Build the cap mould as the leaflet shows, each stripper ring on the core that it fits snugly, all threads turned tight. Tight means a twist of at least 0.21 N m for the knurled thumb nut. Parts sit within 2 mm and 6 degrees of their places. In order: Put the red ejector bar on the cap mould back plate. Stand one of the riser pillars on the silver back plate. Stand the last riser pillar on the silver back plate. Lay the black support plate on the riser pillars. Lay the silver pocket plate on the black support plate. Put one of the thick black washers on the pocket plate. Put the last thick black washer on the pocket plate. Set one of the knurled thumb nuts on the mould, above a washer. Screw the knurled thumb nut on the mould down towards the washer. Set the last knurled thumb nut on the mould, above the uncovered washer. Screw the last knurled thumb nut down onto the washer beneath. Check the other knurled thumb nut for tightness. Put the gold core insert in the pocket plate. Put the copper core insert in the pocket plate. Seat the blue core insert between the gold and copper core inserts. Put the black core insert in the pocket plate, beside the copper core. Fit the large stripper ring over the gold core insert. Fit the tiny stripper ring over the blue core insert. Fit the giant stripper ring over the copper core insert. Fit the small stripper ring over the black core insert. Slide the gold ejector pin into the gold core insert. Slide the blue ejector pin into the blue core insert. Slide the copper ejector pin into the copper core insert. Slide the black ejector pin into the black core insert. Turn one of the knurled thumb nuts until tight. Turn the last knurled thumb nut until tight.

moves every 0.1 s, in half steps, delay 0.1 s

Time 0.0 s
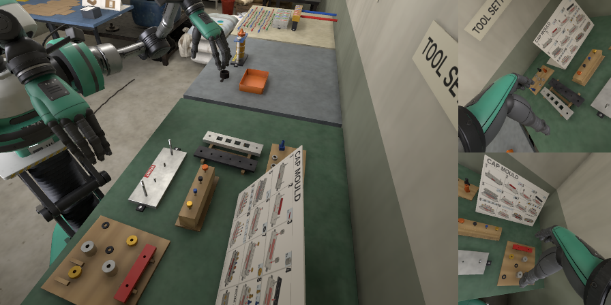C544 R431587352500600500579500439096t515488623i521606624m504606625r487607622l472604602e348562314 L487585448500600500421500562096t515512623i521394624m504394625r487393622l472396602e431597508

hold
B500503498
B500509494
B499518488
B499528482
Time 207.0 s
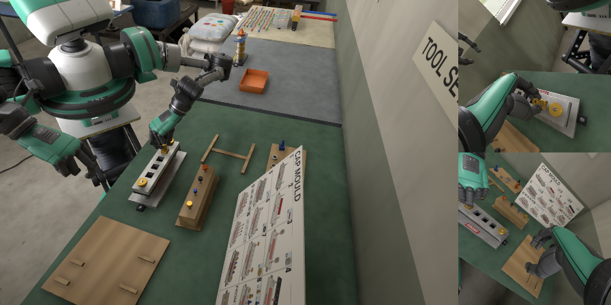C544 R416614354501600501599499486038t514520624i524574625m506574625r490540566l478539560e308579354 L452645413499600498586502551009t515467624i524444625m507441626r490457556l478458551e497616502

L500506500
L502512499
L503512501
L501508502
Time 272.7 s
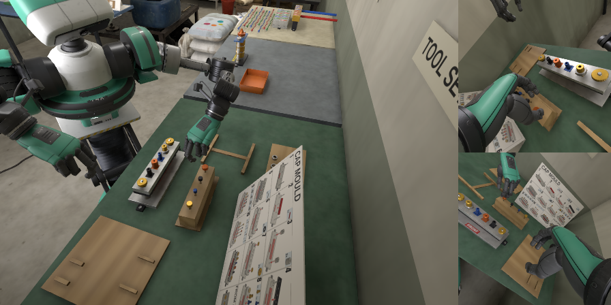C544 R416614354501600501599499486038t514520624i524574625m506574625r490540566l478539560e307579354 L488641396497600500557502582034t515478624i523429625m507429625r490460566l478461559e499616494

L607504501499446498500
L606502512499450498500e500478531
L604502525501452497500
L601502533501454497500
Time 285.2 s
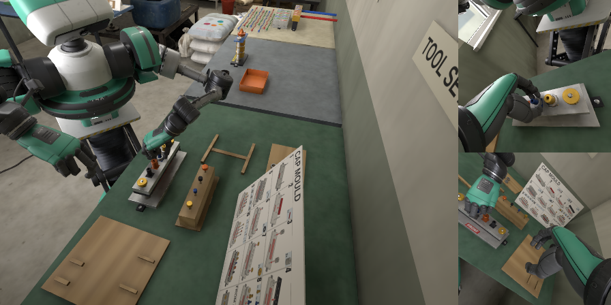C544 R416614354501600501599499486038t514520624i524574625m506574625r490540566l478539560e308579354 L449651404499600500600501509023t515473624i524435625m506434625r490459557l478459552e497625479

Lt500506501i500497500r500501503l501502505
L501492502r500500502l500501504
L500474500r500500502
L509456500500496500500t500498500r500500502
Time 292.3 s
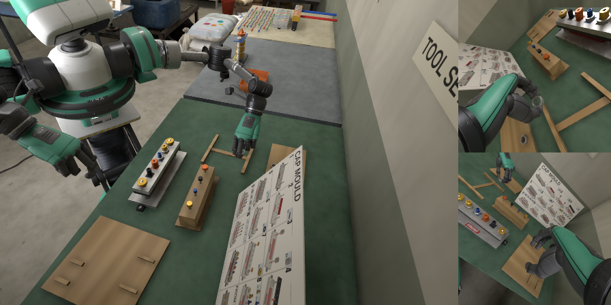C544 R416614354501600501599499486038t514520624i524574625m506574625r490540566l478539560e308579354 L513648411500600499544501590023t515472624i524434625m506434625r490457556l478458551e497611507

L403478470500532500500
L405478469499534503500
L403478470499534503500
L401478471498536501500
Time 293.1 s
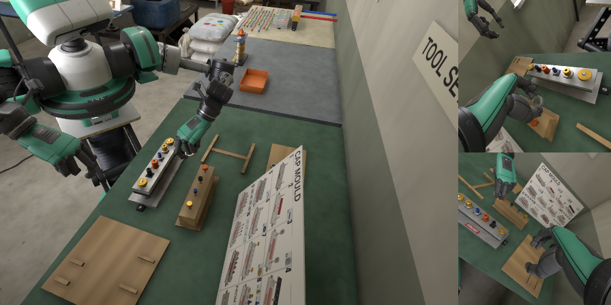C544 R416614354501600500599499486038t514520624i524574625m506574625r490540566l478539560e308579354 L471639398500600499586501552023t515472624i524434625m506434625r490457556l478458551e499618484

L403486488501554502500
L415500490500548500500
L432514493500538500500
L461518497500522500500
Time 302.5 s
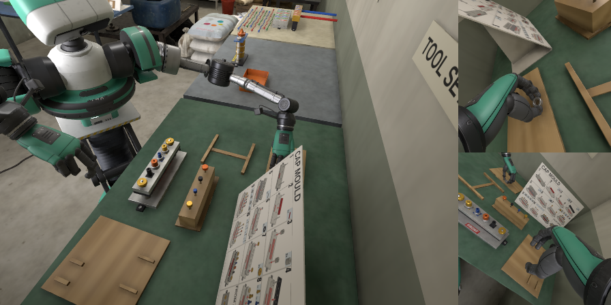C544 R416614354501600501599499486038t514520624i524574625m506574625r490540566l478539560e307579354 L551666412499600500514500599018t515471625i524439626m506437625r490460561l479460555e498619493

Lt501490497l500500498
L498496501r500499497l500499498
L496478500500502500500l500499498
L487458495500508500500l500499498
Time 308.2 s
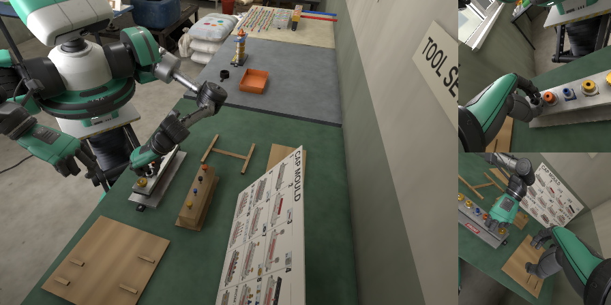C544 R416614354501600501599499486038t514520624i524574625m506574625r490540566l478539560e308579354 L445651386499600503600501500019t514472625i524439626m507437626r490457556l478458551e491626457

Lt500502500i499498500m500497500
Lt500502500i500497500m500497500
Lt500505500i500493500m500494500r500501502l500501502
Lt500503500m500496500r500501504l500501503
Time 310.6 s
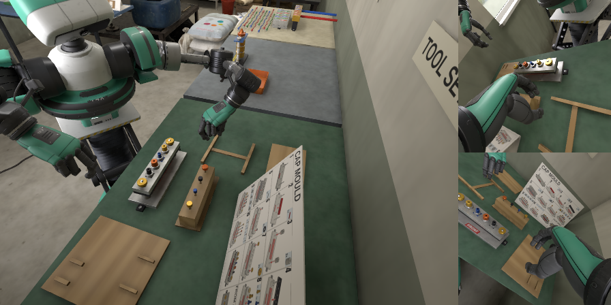C544 R416614354501600501599499486038t514520624i524574625m506574625r490540566l478539560e307579354 L499637422498600501589501545031t515476625i524430626m507430626r490460566l479461560e497609506

L583502533500474500500
L561508524500480500500
L536512514501488497500
L516506505
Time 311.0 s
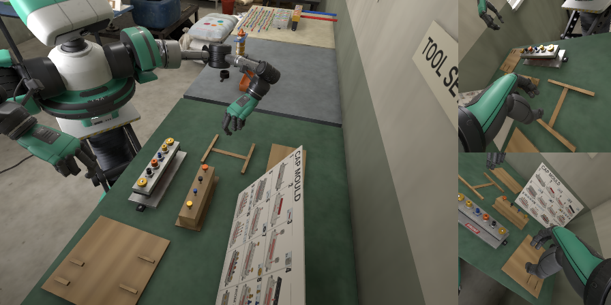C544 R416614354501600501599499486038t514520624i524574625m506574625r490540566l478539560e307579354 L514639429498600500580501559031t515476625i524430626m507430626r490460566l479461560e496607510

hold
L499498498500500500500
hold
R507504501500504500500
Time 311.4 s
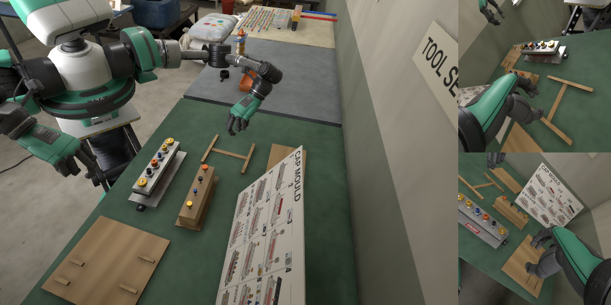C544 R416614354501600501599499486038t514520624i524574625m506574625r490540566l478539560e308579354 L516639429499600501580501560031t515476625i524430626m507430626r490460566l479461560e496608510

R525512501500514500500
R546522504500526500500
R570532506500536500500
R585538505500542500500t501504500i500496500m500496500e592458484
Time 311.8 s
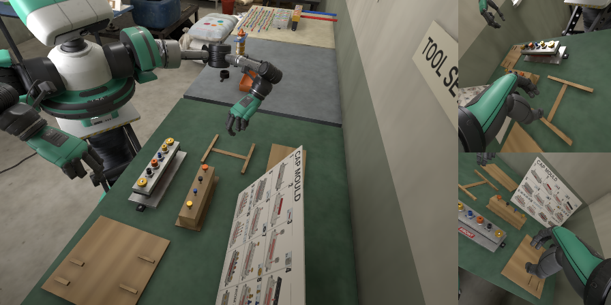C544 R423618354501600501596499472038t514520624i524574625m506574625r490540566l478539560e317575352 L515639429499600501580500560031t515476625i524430626m507430626r490460566l479461560e496608510

R593538508498544501500t501505499i499498500m500497499l500500499 L501500502
R595534507497544499500t501500500i499500500m500499500
R595534507499542498500t500501500i499500500m500499500
R595532507499538498500t501512498i500494499m500494498r500501499l501501499e624484513
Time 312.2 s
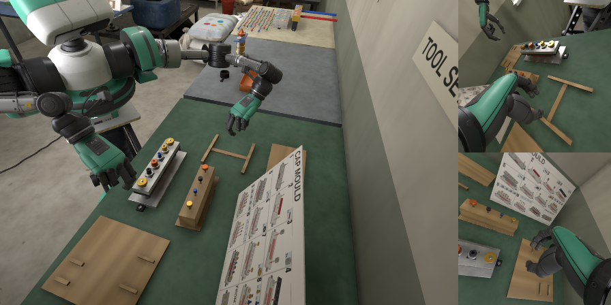C544 R443626356501600500582500443033t515523624i523572625m506571625r490540566l478539559e342568350 L516639429499600501580500560031t515476625i524430626m507430626r490460566l479461560e496607510

R596534504497534499500t500502500i501497500m500498500r500500501l501500500e624492522
R595534503497532499500t500508499i500496500m500496499r500500499e621504528 L500500500
R595536503500530500500t499495501i500501501m500502501r500500501l500500501
R589536501499528498500
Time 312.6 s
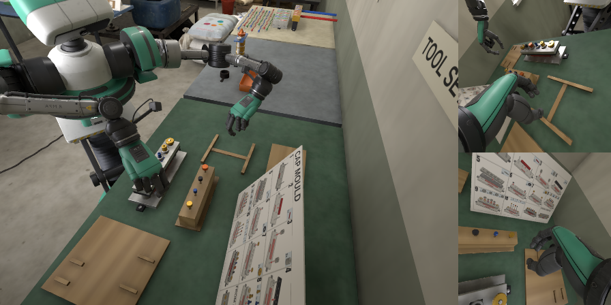C544 R464633357500600500565500424023t515529623i524568625m506567624r490540565l479539559e368569356 L516639429499600501580500560031t515476625i524430626m507430626r490460566l479461560e496607510

R573536500499524498500
R554532500499516498500i500501500
R531524500499510498500
R513516500
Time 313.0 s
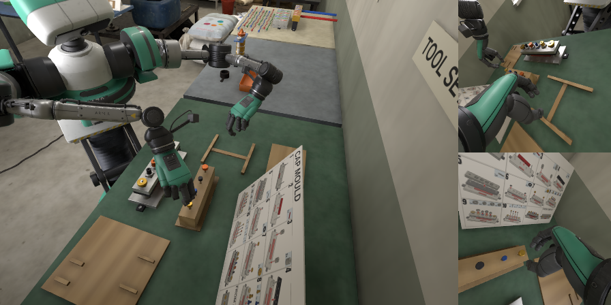C544 R478641357501600500553500415029t515525624i524569625m506569625r490540566l479539560e382575362 L516639429499600501580501560031t515476625i524430626m507430626r490460566l479461560e496607510

R504510498
R499504498
R498502501
hold
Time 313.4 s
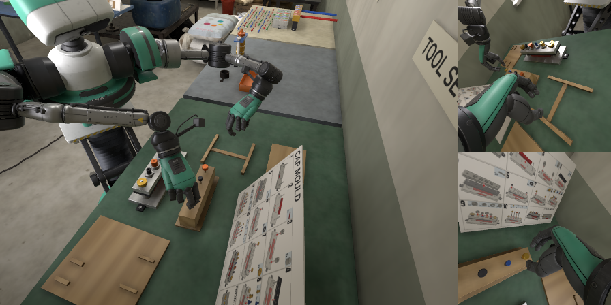C544 R479643357501600500552499415029t515525624i524569625m506569625r490540566l479539560e383576362 L516639429499600501580501560031t515476625i524430626m507430626r490460566l479461560e496607510

hold
hold
hold
R502514499499500503500
R503528501e512508505
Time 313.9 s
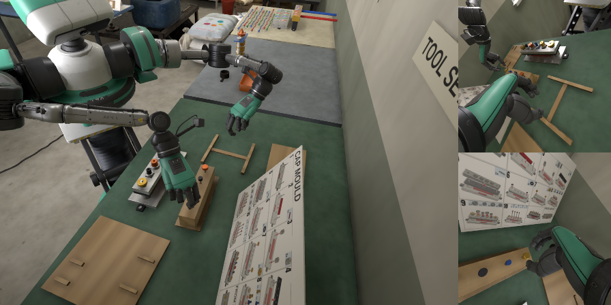C544 R479644357501600500552500414029t515525624i524569625m506569625r490540566l479539560e383577362 L516639429499600501580501560031t515476625i524430626m507430626r490460566l479461560e496607510

R501534502e509506505
R501526502e505508502
R500516500
hold
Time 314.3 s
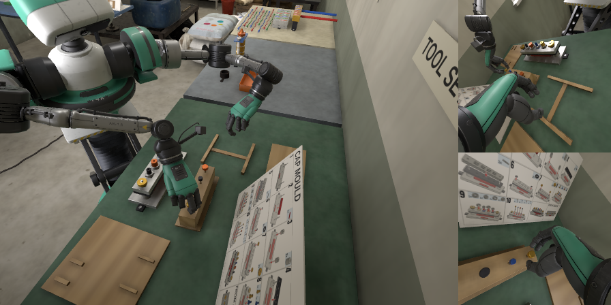C544 R480649357500600500552500415029t515525624i524569625m506569625r490540566l479539560e385578363 L516639429499600500580501560031t515476625i524430626m507430626r490460566l479461560e496607510

hold
Rt500502500i500497500m500498500
Rt500504500i500495500m500496500
Ri500495500m500496500
Rt500504500i500495500m500496500
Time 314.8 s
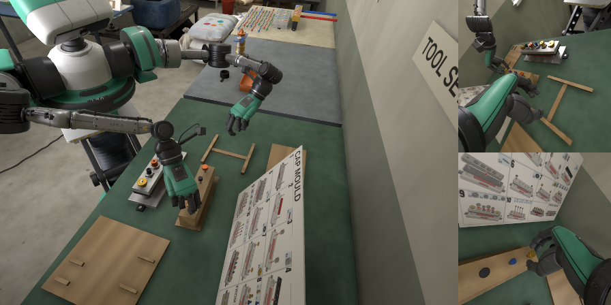C544 R480650357500600500552500415024t515527624i524566625m506566625r490540566l479539560e385578363 L516639429499600501580501560031t515476625i524430626m507430626r490460566l479461560e496607510

Rt500503500i500495500m500496500
Rt500503500i500495500m500496500
Rt500503500i500494500m500496500
Rt500503500i500494500m500496500
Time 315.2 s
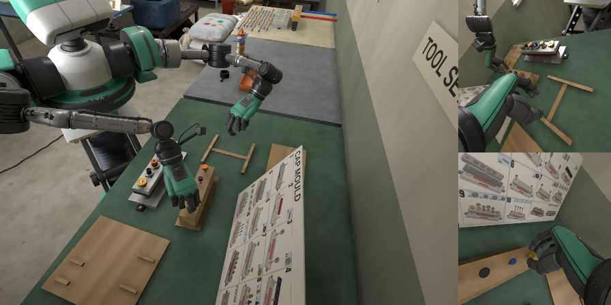C544 R480650357500600500552500415015t515531624i524560626m506562625r490540566l479539560e385578363 L516639429499600501580501560031t515476625i524430626m507430626r490460566l479461560e496607510

Rt500503500i500494499m500496500
Rt500499500i500500499m500495500
Rt501504499i499497499m500499499
Rt501509498i499496499m500498499r500500498l500500498
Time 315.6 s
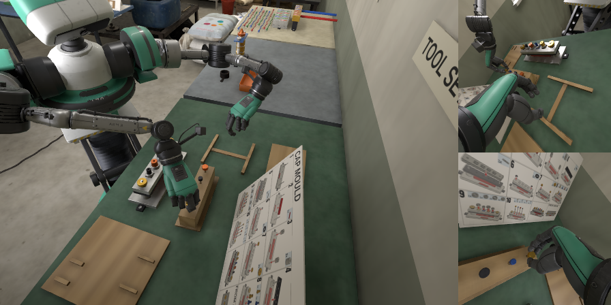C544 R480650357500600500552500415012t515530625i524557625m506558626r490540566l479539560e385578363 L516639429499600501580501560031t515476625i524430626m507430626r490460566l479461560e496607510

Ri499495499r500500497l501500497
Rm500498499
Rt501508498i499494498m500496498r500500497l501501497
Rr500500497
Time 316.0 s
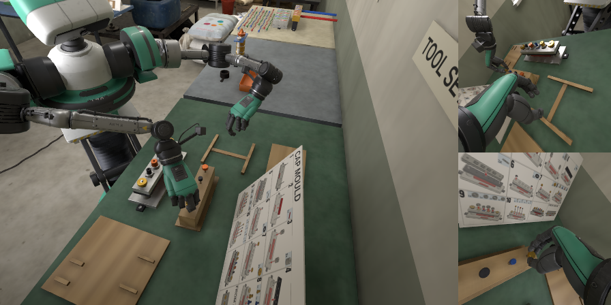C544 R480650357500600500552500415010t515532624i524557626m506559625r490540563l479539557e385578363 L516639429499600501580501560031t515476625i524430626m507430626r490460566l479461560e496607510

Rl500500498
R498496501r500500497l500500498
R498480501
R500462500i499495499r500501497l500501498
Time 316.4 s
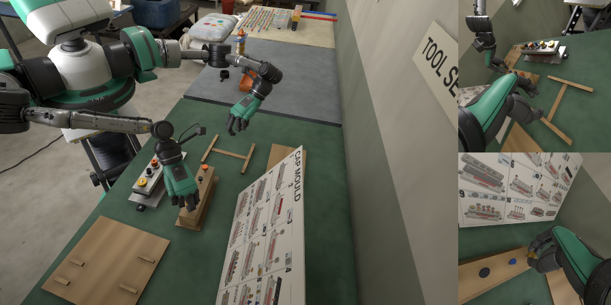C544 R479649357500600500552500415010t515532624i524556626m506559625r490540560l479540554e384578363 L516639429499600501580501560031t515476625i524430626m507430626r490460566l479461560e496607510

R500448500
R498446501
R499452503r500501499l500501499
R495462507500496500500
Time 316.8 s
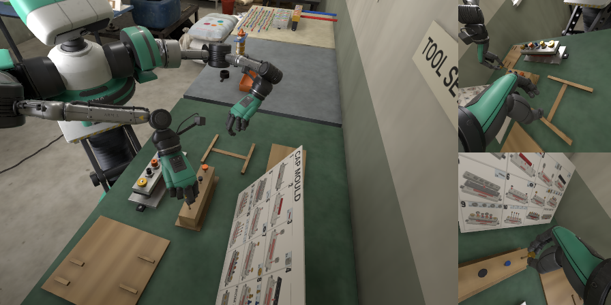C544 R479637357500600500552500415010t515532624i524556626m506559625r490541558l479541552e383574363 L516639429499600501580501560031t515476625i524430626m507430626r490460566l479461560e496607510

R482468522500484500500e472472494
R467472541500472500500r499501499l500500499
R457470561500462500500t502509498
R454468578502456499500t502510497i498494497
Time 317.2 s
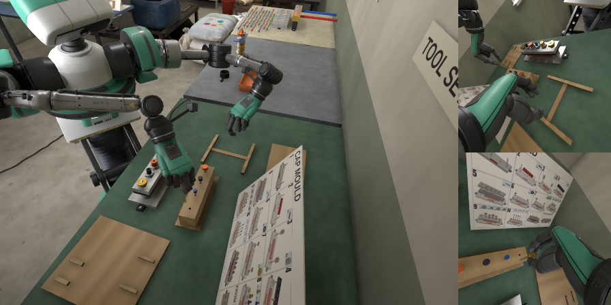C544 R474632364500600499564499423010t515532624i524556626m506559625r490542557l478542552e375568360 L516639429499600501580501560031t515476625i524430626m507430626r490460566l479461560e496607510

R459470589502454499500t502512496m500495498r500501499e454476489
R466476595501456502500
R470480597501458502500
R471482596503458501500i499493498
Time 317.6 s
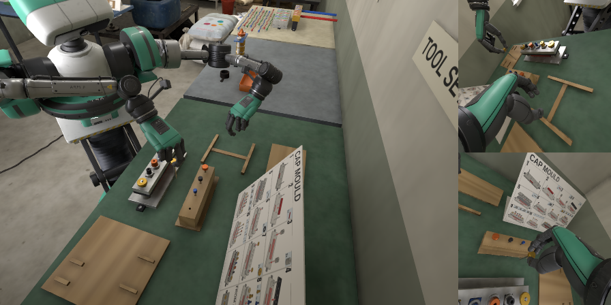C544 R466626383501600499586499448010t515533624i524557626m506559625r490543556l478541551e367564358 L515639429499600501580501560031t515476625i524430626m507430626r490460566l479461560e496607510

R472484598502458499500e491494500
R473486595502458499500e497492504
R476492587501462502500
R482496571501470502500
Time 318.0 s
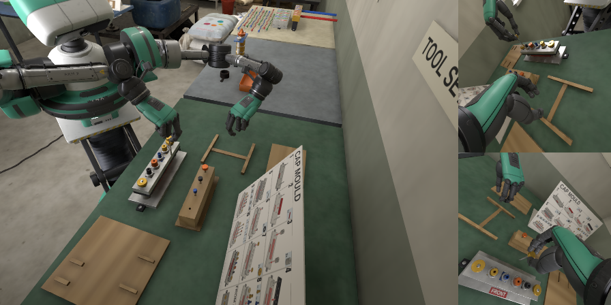C544 R460623403501600500597499477009t515533624i525556626m507559625r490543556l478541551e366563359 L516639429499600501580501560031t515476625i524430626m507430626r490460566l479461560e496607510

R489504546503480501500
R494510523502490499500
R497508508500496500500
R499506503
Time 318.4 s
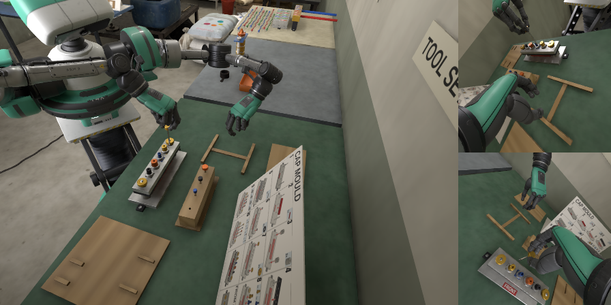C544 R457624412501600500599499490009t515533624i525556626m507559625r490543556l478541551e368564359 L516639429499600501580501560031t515476625i524430626m507430626r490460566l479461560e496607510

hold
R500500500502500499500
hold
hold
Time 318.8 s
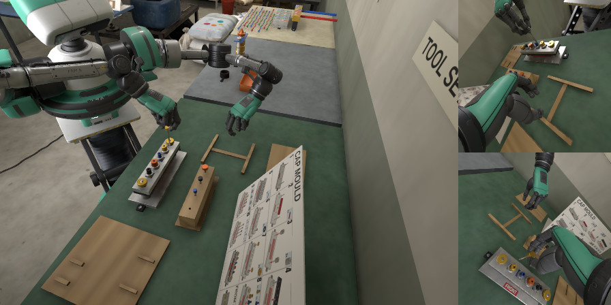C544 R457625412501600501600499490009t515533624i525556626m507559625r490543556l478541551e368564359 L516639429499600500580501560031t515476625i524430626m507430626r490460566l479461560e496607510

hold
R487502504497500495500
R474504506496500491500
R471504505496500491500
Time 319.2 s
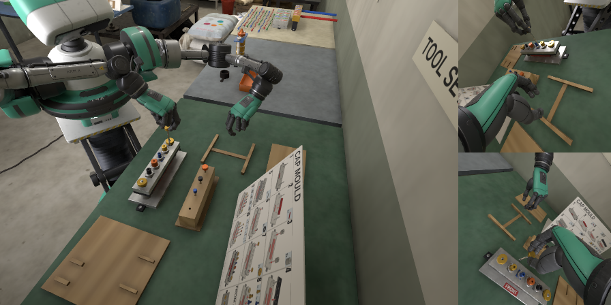C544 R455625413504600500599496491009t515533624i525556626m507559625r490543556l478541551e365564358 L516639429499600501580501560031t515476625i524430626m507430626r490460566l479461560e496607510

R478502504496500493500e485490501
R488502503
R494502501
hold
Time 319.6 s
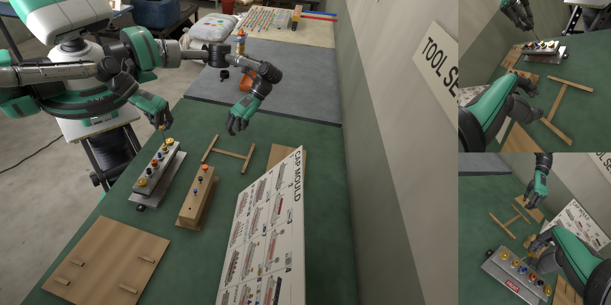C544 R452626413508600498599492491009t515533624i525556626m507559625r490543556l478541551e363562358 L515639429499600501580501560031t515476625i524430626m507430626r490460566l479461560e496607510

hold
hold
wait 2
R501502502497500499500
R499506503496500500500
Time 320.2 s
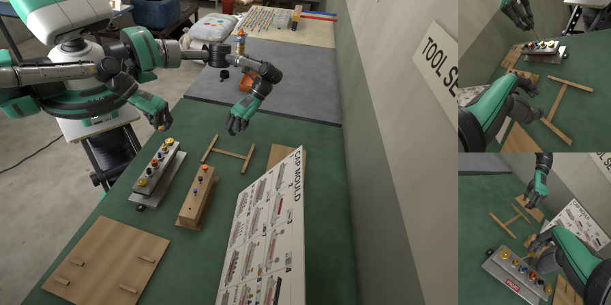C544 R452626413508600497599492491009t515533624i525556626m507559625r490543556l478541551e363562358 L516639429499600501580501560031t515476625i524430626m507430626r490460566l479461560e496607510

R498508501
R500508500
R500506500
hold
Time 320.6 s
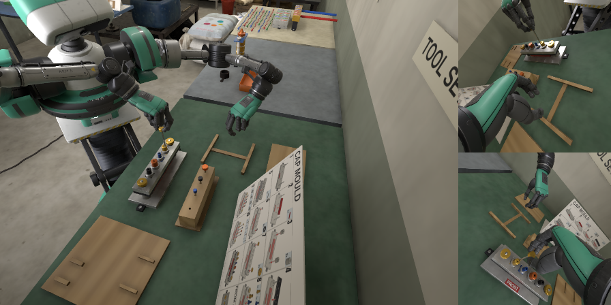C544 R452627414508600496599492491009t515533624i525556626m507559625r490543556l478541551e364562358 L515639429499600500580501560031t515476625i524430626m507430626r490460566l479461560e496607510

hold
R502496499
R506488499
R514488497
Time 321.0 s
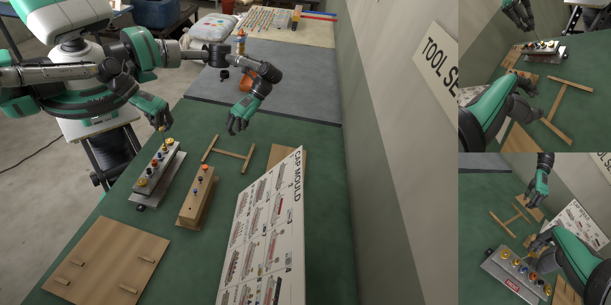C544 R452626414508600496599492491009t515533624i525556626m507559625r490543556l478541551e364562358 L516639429499600501580501560031t515476625i524430626m507430626r490460566l479461560e496607510

R521490498
R520494499
R514496497
R508498498t503511497m499494497
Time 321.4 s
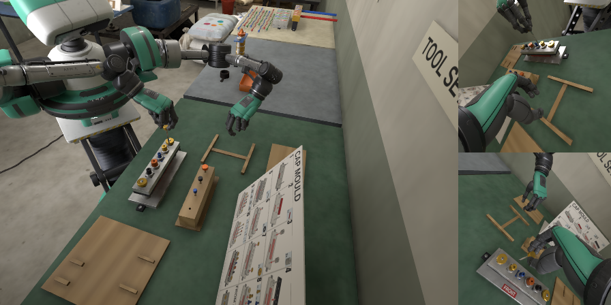C544 R456625413508600496599492491009t515533624i525556626m507559625r490543556l478541551e366562359 L516639429499600501580501560031t515476625i524430626m507430626r490460566l479461560e496607510

R504498500
hold
hold
hold
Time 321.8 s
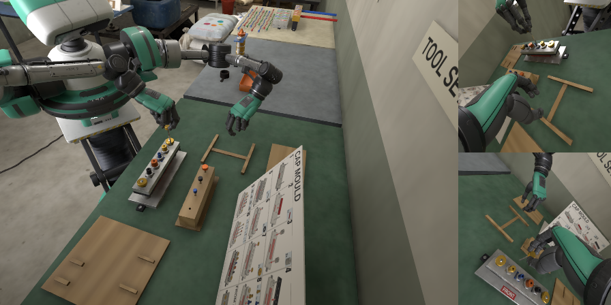C544 R457624413508600496599492491009t517533624i525556626m506558625r490543556l478541551e367563359 L516639429499600501580501560031t515476625i524430626m507430626r490460566l479461560e496607510

Rt500510497i498493497m500495498
hold
hold
R487502500502500504500
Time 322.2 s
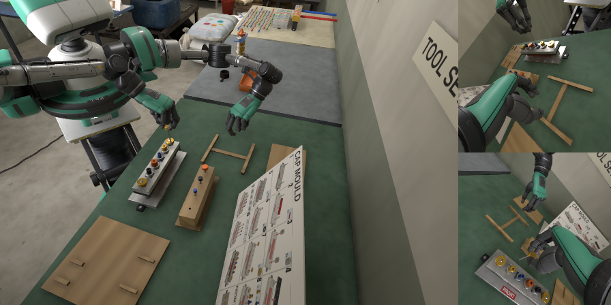C544 R457625413508600496599492491009t516533624i524556625m506558625r490543556l478541551e367563359 L516639429499600501580501560031t515476625i524430626m507430626r490460566l479461560e496607510

R476504501505500506500
R476504501507500505500
R482504500
R489502501504500503500
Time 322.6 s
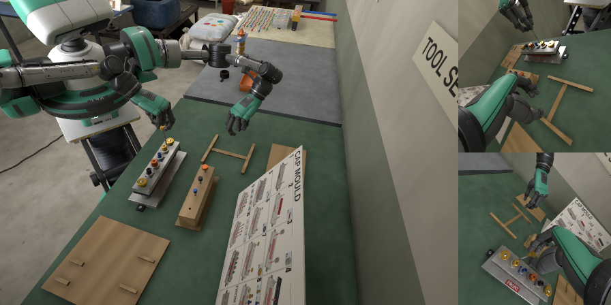C544 R452626413504600499599496491009t516533624i524556625m506558625r490543556l478541551e364564357 L515639429499600501580501560031t515476625i524430626m507430626r490460566l479461560e496607510

R496500500
R498500501
hold
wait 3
R500504500e499494503
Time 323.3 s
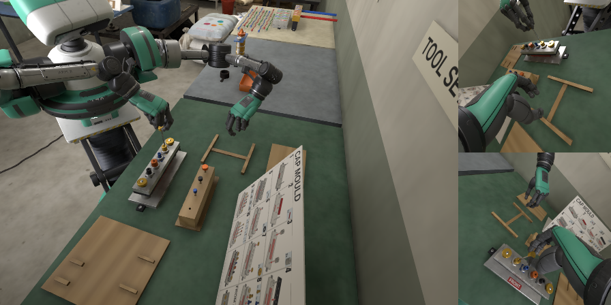C544 R451626413503600500599497490009t516533624i524556625m506558625r490543556l478541551e364564357 L516639429499600501580501560031t515476625i524430626m507430626r490460566l479461560e496607510

R498508501499500498500t499511497
R498510501
R500508500
hold
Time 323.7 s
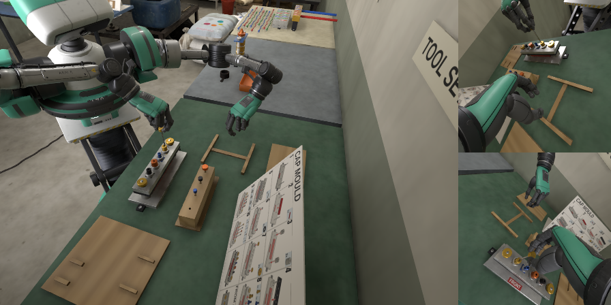C544 R451627413504600500599496490009t515533624i524555625m506558625r490543556l478541551e364563357 L515639429499600500580501560031t515476625i524430626m507430626r490460566l479461560e496607510

hold
R502498499
R506490499
R516488497
R522490494t501508498i498496499m501497499
